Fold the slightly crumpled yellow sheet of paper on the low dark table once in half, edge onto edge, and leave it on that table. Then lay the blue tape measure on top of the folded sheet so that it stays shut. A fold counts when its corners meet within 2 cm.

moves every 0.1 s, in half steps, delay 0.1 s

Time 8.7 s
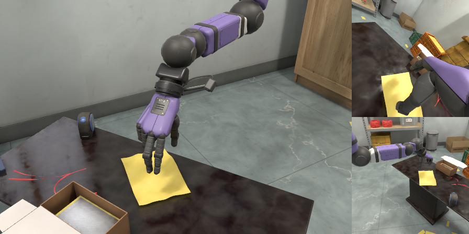C532 R492617392500600500461500408091t515494622i524600620m506600622r491531578l481532570e551563484

R460550509498476499500t500501500i500499501
R472536505500484500500
R487520501500492500500
hold
hold
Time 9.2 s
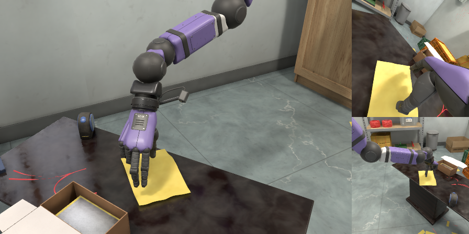C532 R483628394500600500479500402089t515495622i524599621m506600622r491531578l481532570e539558480

R502500501
hold
hold
R514516504
R525530509
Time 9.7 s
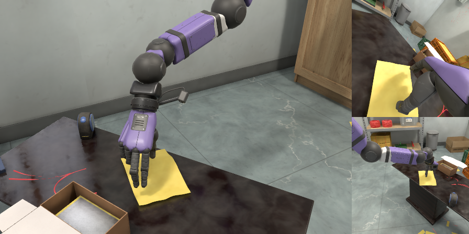C532 R483628394500600500479500402089t515495622i524599621m506600622r491531578l481532570e539558480

R529536510
R519530508
R508524503
R503520502
R502514501
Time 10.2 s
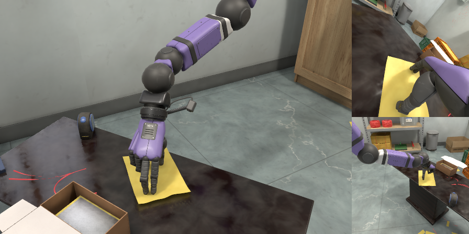C532 R488636396500600500479500402089t515495622i524599621m506600622r491531578l481532570e542560481

R502512501
hold
Rm500500501
Rt499502500
Rm500501501
Rt498502500
hold
R504510508501512498500t498503500
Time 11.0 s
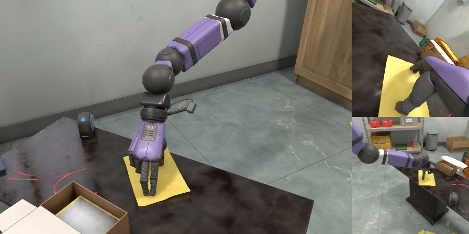C532 R488636395499600500479500402090t516494622i524599621m507600623r491531578l481532570e542560481

R507508514501526498500
R509506518501536498500
R511504519500538500500m499499500
R509504518500536500500m499498500
R508504517500536500500t502500501
